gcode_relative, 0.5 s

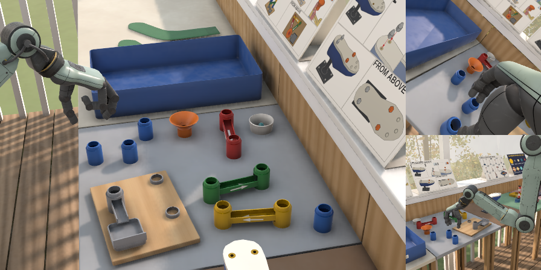R 511 75 139, 0 0 -100, 100 -9 0, 59, tips 20 17 149, 30 95 150, 8 95 150, -14 48 80. Base. Camera 213 -1124 857, 38 74 -55, 88 -47 -3

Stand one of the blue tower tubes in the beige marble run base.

G91 G1 X-0.1 Y0.0 Z-45.3 A0.0 B0.0 C0.0 S58.8
